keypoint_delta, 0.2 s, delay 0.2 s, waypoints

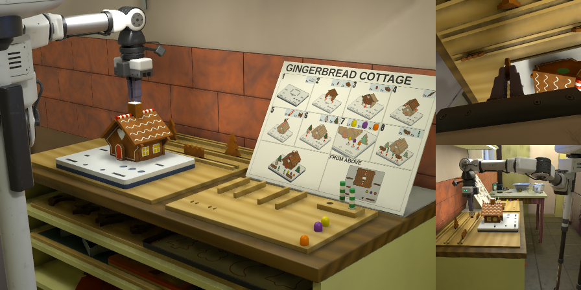R -234 368 1860, 0 100 0, 71 0 -70, 6. Base. Camera 1360, -1 26 97, 100 2 0

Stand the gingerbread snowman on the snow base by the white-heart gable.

R420490430499500477501500523 B500500500
